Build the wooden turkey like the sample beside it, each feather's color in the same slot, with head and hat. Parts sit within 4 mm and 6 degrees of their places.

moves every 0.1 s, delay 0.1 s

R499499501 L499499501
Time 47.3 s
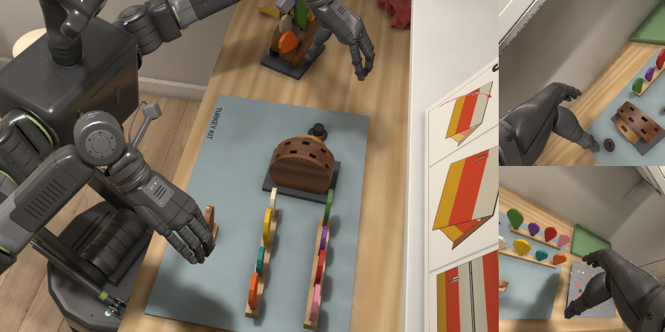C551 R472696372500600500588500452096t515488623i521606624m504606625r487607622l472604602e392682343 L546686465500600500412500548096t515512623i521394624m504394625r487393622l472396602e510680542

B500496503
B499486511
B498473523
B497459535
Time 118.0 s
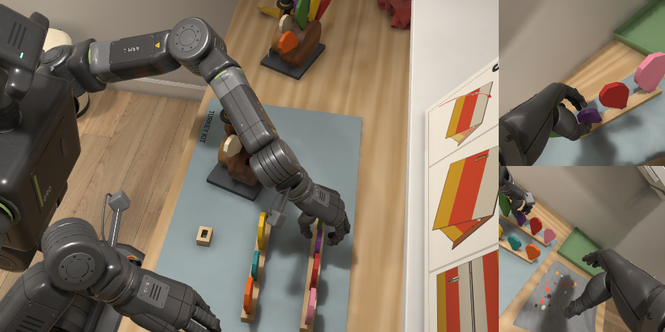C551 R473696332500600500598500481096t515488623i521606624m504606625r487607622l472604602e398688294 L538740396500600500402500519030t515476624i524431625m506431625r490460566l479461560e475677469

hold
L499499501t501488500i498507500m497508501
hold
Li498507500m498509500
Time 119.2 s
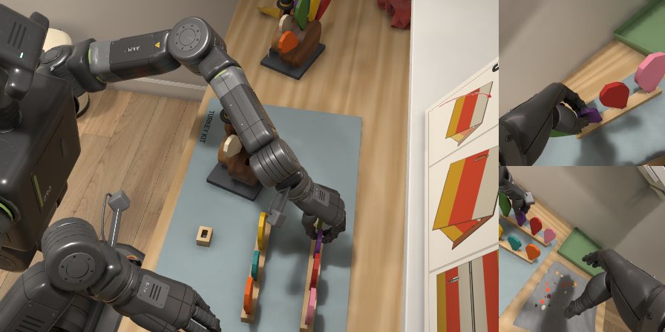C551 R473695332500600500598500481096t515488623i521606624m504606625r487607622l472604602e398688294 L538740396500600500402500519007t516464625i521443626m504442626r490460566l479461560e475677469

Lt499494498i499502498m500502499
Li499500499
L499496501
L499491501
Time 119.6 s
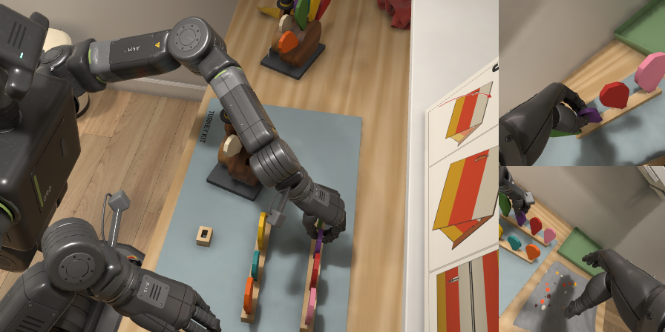C551 R473696332500600500598500481096t515488623i521606624m504606625r487607622l472604602e398688294 L538740396500600500402500519006t515463625i521442625m504442626r490460566l479461560e475677469

L499483501
L499477501
L496471505
L492467513499501500500
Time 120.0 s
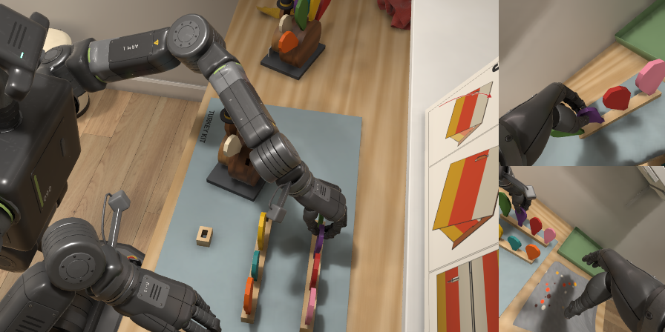C551 R473696332500600500598500481096t515488623i521606624m504606625r487607622l472604602e398688294 L538733396500600500402500519006t515462625i520441625m504442626r490460566l479461560e474674470

L486464524499503500500e492477530
L480465536500505500500e489475543
L476467543500507500500e488478549
L473471547500507500500e486484554
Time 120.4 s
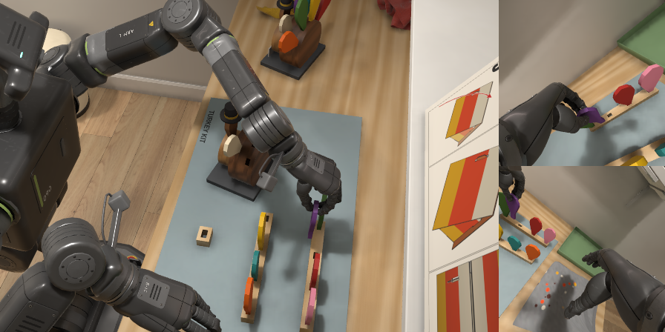C551 R473695332500600500598500481096t515488623i521606624m504606625r487607622l472604602e398688294 L533721404500600500403500522006t515462625i520441625m504442626r490460566l479461560e472666481

L472473547500507500500e483488555
L472476548500507500500e481493554
L471478549500507500500e478497554
L471480549500507500500e476501553
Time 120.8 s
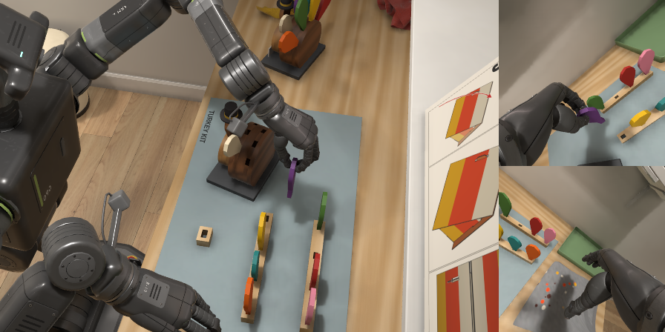C551 R473696332500600500598500481096t515488623i521606624m504606625r487607622l472604602e398688294 L521709425501600499406502533006t515462625i520441625m504442626r490460566l479461560e462661509

L471481550500507501500e474505552
L471481551500507501500
L471485550500506500500
L472487548500506500500
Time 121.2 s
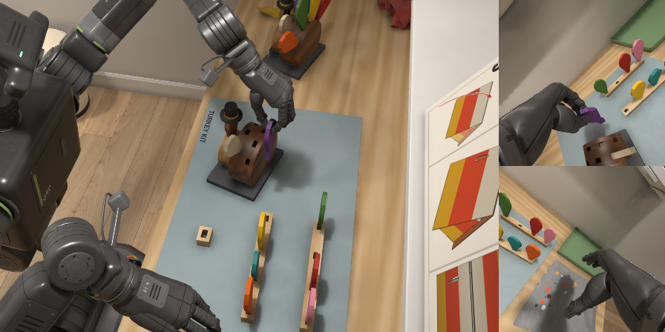C551 R473695332500600500598500481096t515488623i521606624m504606625r487607622l472604602e398688294 L511703442501600499409502541006t515462625i520441625m504442626r490460566l479461560e454663525

L476492541500505500500
L482498531
L489505518500501501500
L495509508
